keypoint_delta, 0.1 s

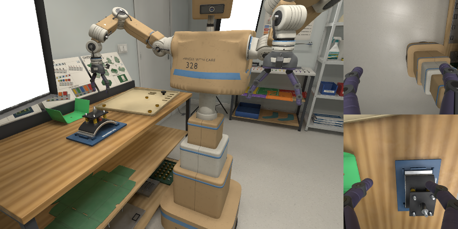R -409 291 1093, 0 100 -1, 86 -1 -50, 90, tips 0 -56 146, 0 50 147. L 328 200 616, 0 100 0, -89 0 45, 126, tips 0 75 146, 0 -74 147. Base. Camera 485, -1 38 93, 100 2 0

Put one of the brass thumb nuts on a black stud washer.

R481501553503498474494501533t500507500i500489500 L500500500500500500500500500 B500500500
